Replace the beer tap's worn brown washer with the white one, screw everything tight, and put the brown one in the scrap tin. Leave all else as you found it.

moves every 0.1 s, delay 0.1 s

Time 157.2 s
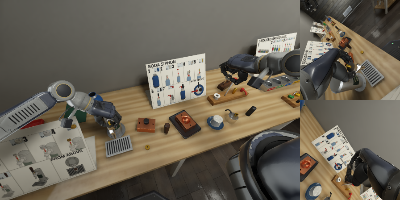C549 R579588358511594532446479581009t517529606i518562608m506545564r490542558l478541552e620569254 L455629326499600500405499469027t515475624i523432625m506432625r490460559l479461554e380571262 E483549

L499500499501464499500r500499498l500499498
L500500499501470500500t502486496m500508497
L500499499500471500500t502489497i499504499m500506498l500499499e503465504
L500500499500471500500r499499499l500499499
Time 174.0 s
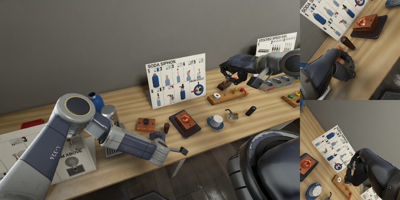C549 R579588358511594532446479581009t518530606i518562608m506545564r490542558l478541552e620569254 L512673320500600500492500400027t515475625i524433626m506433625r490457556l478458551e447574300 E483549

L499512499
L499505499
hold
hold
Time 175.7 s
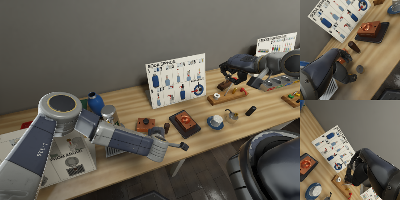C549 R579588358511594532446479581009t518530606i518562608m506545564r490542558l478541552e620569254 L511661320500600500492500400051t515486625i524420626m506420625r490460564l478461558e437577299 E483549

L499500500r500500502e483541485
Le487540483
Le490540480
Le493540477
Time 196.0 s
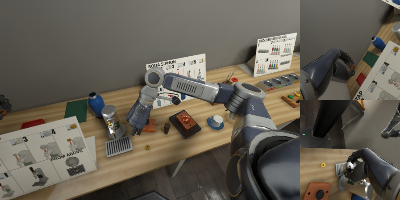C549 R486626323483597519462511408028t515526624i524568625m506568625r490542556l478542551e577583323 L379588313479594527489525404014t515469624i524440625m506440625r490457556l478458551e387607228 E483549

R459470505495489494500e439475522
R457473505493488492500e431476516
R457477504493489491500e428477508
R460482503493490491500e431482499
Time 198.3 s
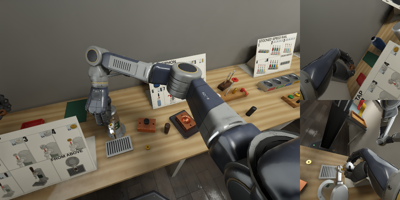C549 R456615326500600500491500400028t515526624i524568625m506568625r490542556l478542551e526569330 L379588313479594527489525404014t514469624i524440625m506440626r490457556l478458551e387607228 E483549

R502505499
R501505499
R501505499 Lt502490497m500505497
R501504499
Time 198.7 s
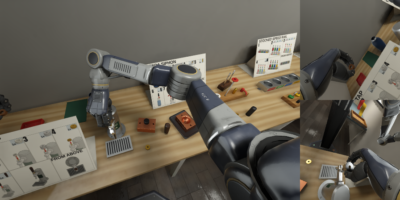C549 R456618326500600500491500400028t515526624i524568625m506568625r490542556l478542551e526570329 L379588313479594527489525404014t514469624i524440625m506440626r490457556l478458551e387607228 E483549

R502504499
R502505499
R502505499
R502505499t502514497r500501500
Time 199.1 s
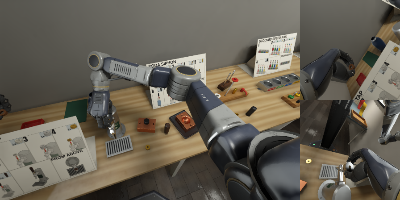C549 R456620326500600500491500400028t515526624i524568625m506568625r490542556l478542551e526571329 L379588313479594527489525404014t515469624i524440625m506441625r490457556l478458551e387607228 E483549

R501505499
R501505499
R501505499
R502505499
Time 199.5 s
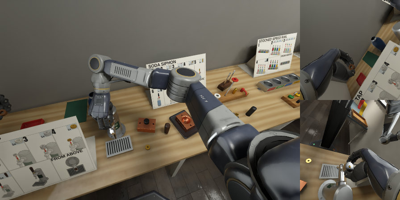C549 R456623326500600500491500400028t516526624i524568625m506568625r490543556l478542551e526573329 L379588313479594527489525404014t515469624i524440625m506441625r490457556l478458551e387607228 E483549

R502504499
R502504499
R501505499
R501505499
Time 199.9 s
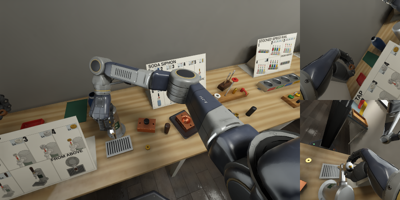C549 R456625326500600500491500400028t516526624i524568625m506568625r490543556l478542551e526574329 L379588313479594527489525404014t515469624i524440625m506441625r490457556l478458551e387607228 E483549

R502505499
R502505499e499499500
R502505499 Lm500504499
R501504500
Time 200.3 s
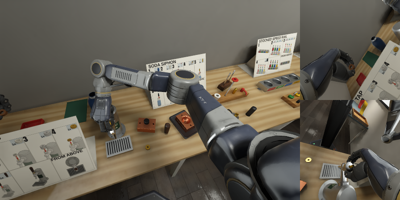C549 R456628326500600500491500400028t516526624i524568625m506568625r490543556l478542551e526574329 L379588313479594527489525404014t515469624i524440625m506440625r490457556l478458551e387607228 E483549

R501504499
R502503499
hold
R502502499
hold
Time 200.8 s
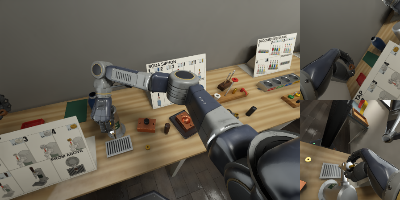C549 R456629326500600500491500400027t516525624i524567625m506568625r490543556l478542551e526575329 L379588313479594527489525404014t515469624i524440625m507440625r490457556l478458551e387607228 E483549

hold
Rt501515496m500493498
R502501499500503500500
R502501499500514500500
R502501499500527500500
R502501500500541500500e543509505
R502501500500551500500
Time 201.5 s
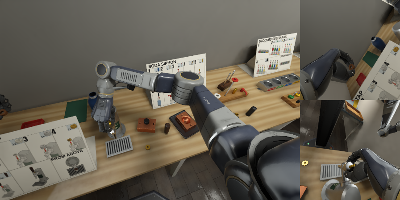C549 R456629326500600500464500407027t515526624i524567625m506568625r490543556l478542551e538578330 L379588313479594527489525404014t515469624i524440625m507440625r490457556l478458551e387607228 E483549

R502501500500554500500e552507500
R502501500500553500500
R501501500501548501500e534492499
R501501500501542501500
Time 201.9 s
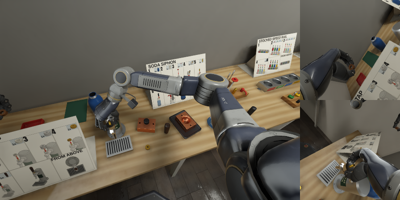C549 R456629326501600500409501459027t515526624i524568625m506568625r490543556l478542551e556578331 L379588313479594527489525404014t515469624i524440625m507440625r490457556l478458551e387607228 E483549

R502501500500539501500e514490500
R502501500500538500500
R502501500500537500500
R501502500501537500500
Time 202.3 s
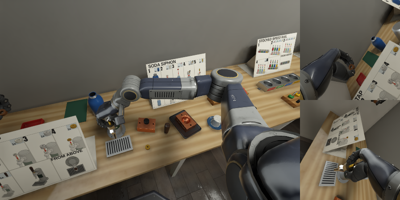C549 R456629326500600500400500509027t515526624i524568625m506568625r490543556l478542551e560574331 L379588313479594527489525404014t515469624i524440625m507440625r490457556l478458551e387607228 E483549

R501501500501541500500
R502501500500545500500
R501501500500549500500
R501501500501553500500e451510498
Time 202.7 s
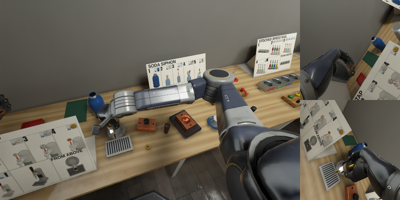C549 R456629326500600499423500564027t515526624i524568625m506568625r490543556l478542551e553576331 L379588314479594527489525404014t515469624i524440625m507440625r490457556l478458551e386607229 E483549

R501501500501555500500
R502501500501555499500e443511488
R502501500501550499500e451506487
R502501500500541499500e462493491
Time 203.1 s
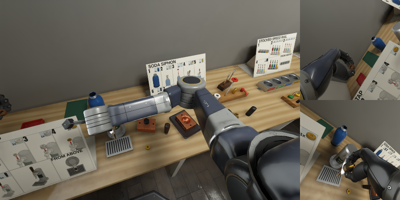C549 R456629326500600500501500600027t515525624i524567625m506568625r490543556l478542551e526582327 L379588314479594527489525404014t515469624i524440625m507440625r490457556l478458551e387607228 E483549

R502500500500527500500t501507498i499497499m500497499e476487496
R502500500501513500500t501500500i500501500m500501500e488488499
Rt500499500i500502500m500502500
Rt500498500i500503500m500503500e498492501
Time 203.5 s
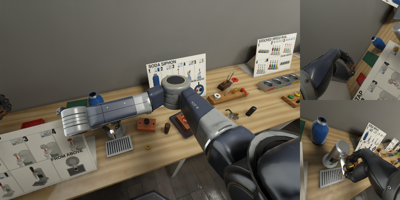C549 R456629326500600500533500594030t515523624i524568625m506568625r490543556l478542551e520577326 L379588314479594527489525404014t515469624i524440625m507440625r490457556l478458551e387607228 E483549

R502499499t500497500i500504500m500504500
R501498499500501500500t500496500i500505500m500505500r500499502l500499502e498491501
R501498499500492500500r500497504e503484504
R501498500500478500500r500498506l501498505
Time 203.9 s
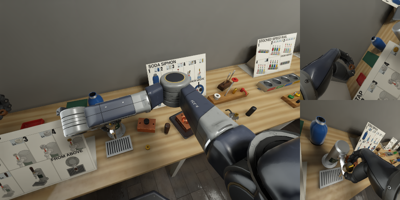C549 R456629326500600500534500594037t515520624i524572625m506573625r490542557l478542551e520574327 L379588313479594527489525404014t515469624i524440625m507440625r490457556l478458551e387607228 E483549

R502499500499464500500r500499504l501497504e529486511
R502500499499453500500l501499505
R502500499500447500500r500500502l500499504
R502499499500446501500r500500502l500500502
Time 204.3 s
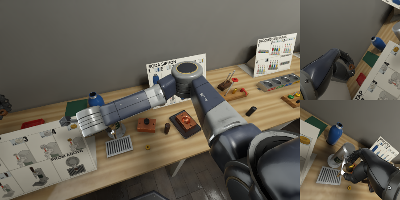C549 R456629326501600500475501597041t515519624i524574625m506575625r490540562l479539557e537568332 L379588313479594527489525404014t515469624i524440625m507440625r490457556l478458551e387607228 E483549

R501499499500448501500r500500502l500500501e552493503
R501499499499451500500r500500502
R501499499499455500500r500500502e532487499
R501499500499460501500
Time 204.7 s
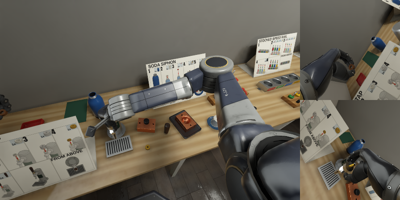C549 R456629326502600500415502553041t515519624i524574625m506575625r490540565l478539559e554563332 L379588313479594527489525404014t515469624i524440625m507440625r490457556l478458551e386607228 E483549

R501498500500465501500
R500498501500467501500
R500499500499467501500
R500499500499466501500
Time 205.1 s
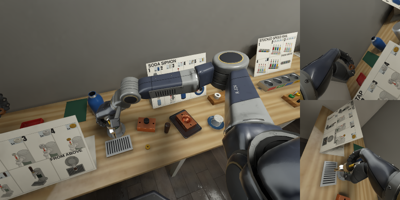C549 R456628326501600500400501508041t515519624i524574625m506575625r490540566l478539559e558562332 L379587313479594527489525404014t515469624i524440625m507440625r490457556l478458551e386606229 E483549

R501499499500465501500e492537496
R501499499500459500500e479544494
R502501499500451500500
R501502498500446500500
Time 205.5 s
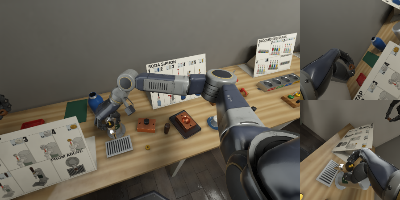C549 R456629326500600500415500447041t515519624i524574625m506575625r490540566l478539559e549580330 L379589313479594527489525404014t515469624i524440625m507440625r490457556l478458551e387607228 E483549

R500499499500445500500t500501500m500499500
R500498499500452500500t500510500i500491500m500491500e448488497
R501498499500461500500t500503500i499500500m500499500
R502499499501475499500i500501500m500500501
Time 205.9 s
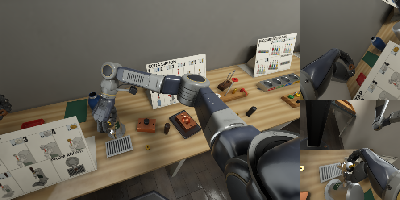C549 R456629326499600499474499403032t515523624i524570625m506570625r490540566l478539559e530577329 L379589313479594527489525404014t515469624i524440625m507440625r490457556l478458551e387607228 E483549

R502499499501489499500i500496500m500501500
Ri500497500m500500501
Ri500496500m500500499
R501500500500509500500t500501500i500501500m500499500
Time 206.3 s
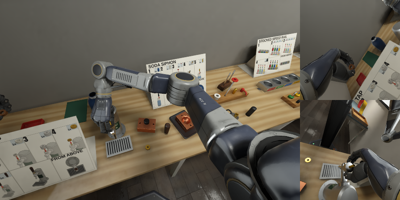C549 R456629326500600500490500400033t515522624i524569625m506571625r490540566l478539559e526576328 L379588313479594527489525404014t515469624i524440625m507440625r490457556l478458551e387607228 E483549

R501500500500523500500t501508499i499497500m500496499r500500499e523504505
R502500500501537500500t501514497i499494499m500493498r500500497l501500497
R502500499501548500500t501515496i499492498m500493497e550510504
R502500499500553501500m500494498r500500497
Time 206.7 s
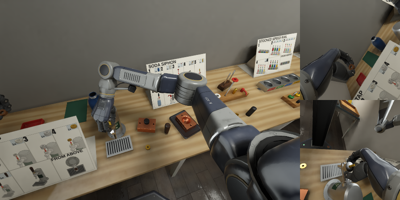C549 R456629326501600500451501413028t515526624i524568625m506569625r490540564l479539557e542579330 L379588313479594527489525404014t515469624i524440625m507440625r490457556l478458551e387607228 E483549

R502499499500553501500t502513497i499492498r500500497l501500498e547502499
R501499499500549501500l501501498
R501499499501543501500m500493498r500500497l500500498
R501499499501540500500t503513497r500500497l500500498
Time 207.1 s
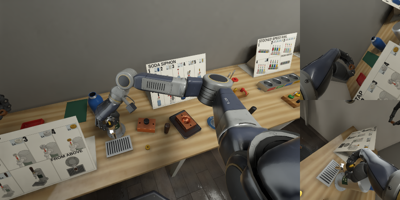C549 R456629326500600500405500470028t514526624i524568625m506569625r490540561l479540555e558578330 L379588313479594527489525404014t515469624i524440625m507440625r490457556l478458551e387607228 E483549

R501499500500539500500e507493500
R501500500500538500500m499494498r500501498l500501498
R501500499500539500500
R501499499500541500500
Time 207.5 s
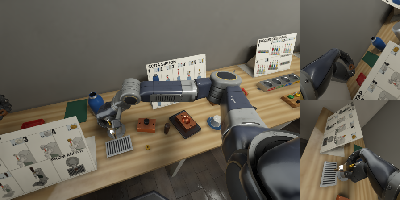C549 R456629326501600500402501520028t515526624i524568625m506568625r491540558l479540553e559577330 L379589313479594527489525404014t515469624i524440625m507440625r490457556l478458551e387607228 E483549

R501499500500544500500r499501499l500501499e474507502
R501499500501548500500
R501499500501552500500e452509498
R501499500501555500500r500501499
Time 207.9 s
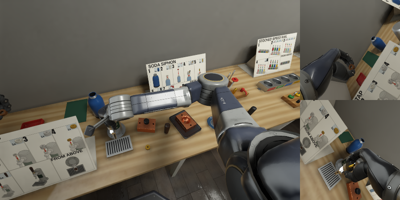C549 R456629326500600499435501576027t515526624i524568625m506568624r490541557l478541551e549580330 L379588313479594527489525404014t515469624i524440625m507440625r490457556l478458551e387607228 E483549

R501499501501556500500e445509490
R501499500501550499500e451505488
R502499500500541499500e461493491
R502499500500528499500t501507498i499496499m500498499e474485496
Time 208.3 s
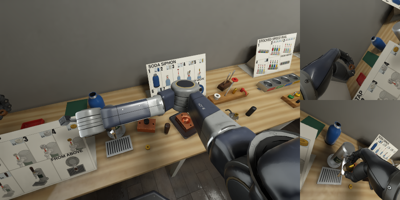C549 R456629326500600500508500600027t515525624i524567625m506568624r490542556l478541551e527584327 L379588313479594527489525404014t515469624i524440625m507440625r490457556l478458551e387607228 E483549

R502499500500513500500t501500500i500499500m500499500e488486500
R502499500500504500500t500499500i500502500m500502500
Rt500498500i500503500m500503500
Rt500497500i500504500m500504500
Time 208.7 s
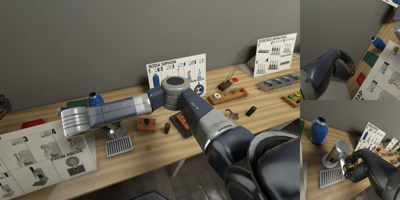C549 R456629326500600500534500594031t515523624i524569625m506569624r490542556l478541551e520579326 L379588313479594527489525404014t515469624i524440625m507440625r490457556l478458551e387607228 E483549

R501499499i500504500m500503500
Rt501498500m500502500
Ri500502500m500502500r500500503l500500502
R501500499500498500500t500499500r500499504l500499503
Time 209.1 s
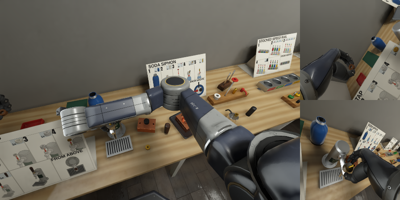C549 R456629326500600500533500594038t515520624i524573625m506572624r490542556l478541551e520579326 L379588313479594527489525404014t515469624i524440625m507440625r490457556l478458551e387607228 E483549

R501499499500487500500i500501500r500497505l501498506e509484507
R502499500500473500500m501501500r500499505e521478512
R502500500500460500500t500499500r500500504l500500503
R502500499499450500500i499501500r500501503l500500502
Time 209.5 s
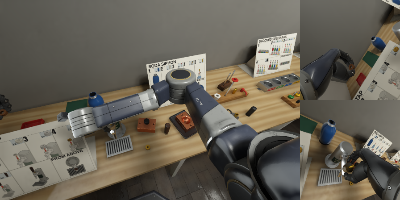C549 R456629326501600500497500600040t515519624i524574625m506574625r490540563l479539557e529573330 L379588313479594527489525404014t515469624i524440625m507440625r490457556l478458551e387607228 E483549

R502499499499446500500r500500502l500500502
R502499499500446501500m500501500r500500502e554492505 Lt500490498m500505498
R501499499500449501500
R501499499499453500500e537490499
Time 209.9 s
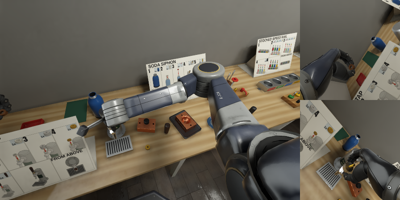C549 R456629326501600500426501568041t515519624i523575625m507575625r490540566l479539559e550569332 L379588313479594527489525404014t514470624i524440625m507440625r490457556l478458551e387607228 E483549

R501499499499457501500
R501499500499462501500
R501499501499465501500
R500499501499466501500
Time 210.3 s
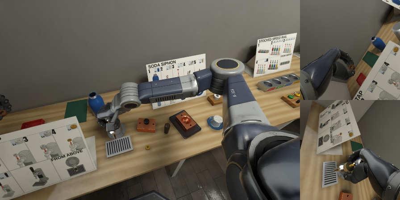C549 R456630326501600500401501514041t515519624i523575625m507575625r490540566l479539559e558567332 L379589313479594527489525404014t514470625i524440625m507440625r490457556l478458551e387607228 E483549

R500499500500466501500
R500499499500465501500 Lt502489497
R501499499500462501500e483532497
R501500499500455500500
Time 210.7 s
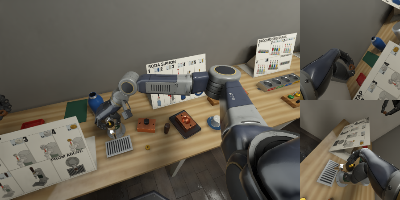C549 R456629326500600500407500462042t515519624i523575625m507575625r490540566l479539559e555576331 L379588313479594527489525404014t515470624i524440625m507440625r490457556l478458551e387607228 E483549

R501500499500449500500
R501499499500446500500
R501499499500448500500t500505500i500495500m500495500
R501499499500456500500t500504501m500495501e452489495
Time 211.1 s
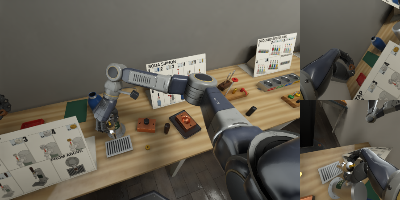C549 R456629326500600500460500408040t515520624i523574625m507574625r490540566l479539559e536578330 L379588313479594527489525404014t515470624i524440625m507440625r490457556l478458551e387607228 E483549

R501499499500467500500t500505500i500498500m500498500r500500499
R502499499501482499500t500503500i500497500m500497500r500499500
Rt500502500i500496500m500495500r500500501
R502500500501499500500t499500500m500496500r500500501
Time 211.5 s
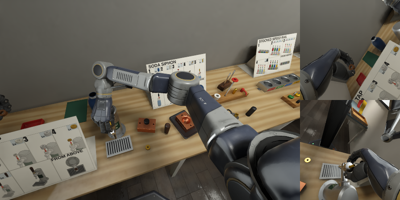C549 R456629326500600500490500400031t515523625i523569625m507569625r490540566l479539559e526576328 L379589313479594527489525404014t515470624i524440625m507440625r490457556l478458551e387607228 E483549

R501500500500503500500i500496500m499500500
R501500500500516500500t500508499i500498500m500498499r500500499e514501504
R501500500501531500500t501515497i500496499m500494498r500500497l500500498
R502500500501543500500t502519495i499494498m500492497l501500497
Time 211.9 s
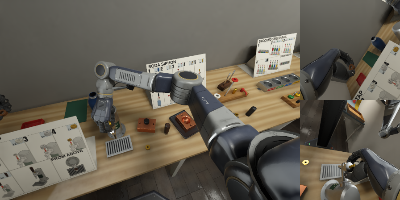C549 R456629326500600500474500403029t514524625i524568626m506569625r490540566l479539559e529576329 L379589313479594527489525404014t515470624i524440625m507440625r490457556l478458551e387607228 E483549

R502500499500551500500t502514496r500500497e551511502
R502500499500553501500t503516496i498491498m499490497r500500497l501501498e550504500
R501499499500551501500t503516496r500500497l500500498
R501499499500546501500r500500497l500500498e531491499
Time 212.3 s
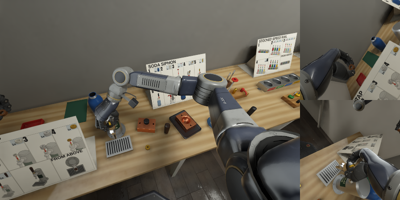C549 R456629326500600500411500455027t515526624i524568625m506568625r490540561l479540556e554579330 L379588313479594527489525404014t515470624i524440625m507440625r490457556l478458551e387607228 E483549

R501500500501541500500r500500497l500500498
R501500500501538500500t502517495l500501498e511491500
R502500500500537500500r500501497l500501498
R502500500500537500500
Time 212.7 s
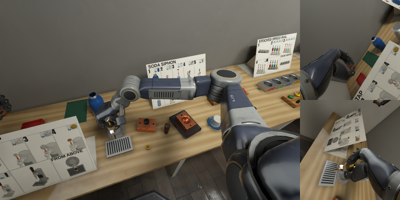C549 R456630326500600500400500505027t515526624i524568625m506568625r490540559l479540553e559575331 L379589313479594527489525404014t515470624i524440625m507440625r490457556l478458551e387607228 E483549

R502500500500538500500
R501499500500542500500r499501499l500501499e480505502
R501499500500545500500 Lt503489497
R501499500501549500500e460509501
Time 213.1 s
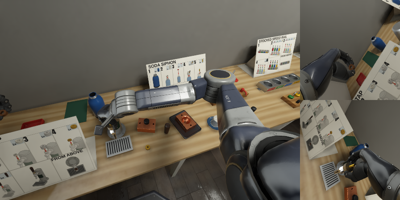C549 R456630326500600499426501567027t515526624i524568625m506568625r490541557l478542552e552577331 L379589313479594527489525404014t515470624i524440625m507440625r490457556l478458551e387607228 E483549

R501499500501553500500i499490497r500502499l500500499
R501499500501555500500e445509493
R502499500500554500500
R502499500500547499500e456503489
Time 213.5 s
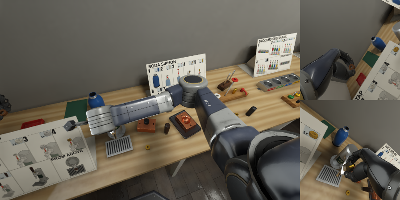C549 R456630326499600500496500600027t515525624i524567625m506567625r490543556l478542551e530582328 L379589313479594527489525404014t516470625i524440625m507441625r490457556l478458551e387607228 E483549

R502499499500538499500t501516496i499493498m500493498e465489493
R502499499500524499500t501507499i499497499m500497499e478484497
Rt500499500i500501500m500501500 Lt500489497m499503498
R502498500500502500500t500498500i500502500m500502500e497491501
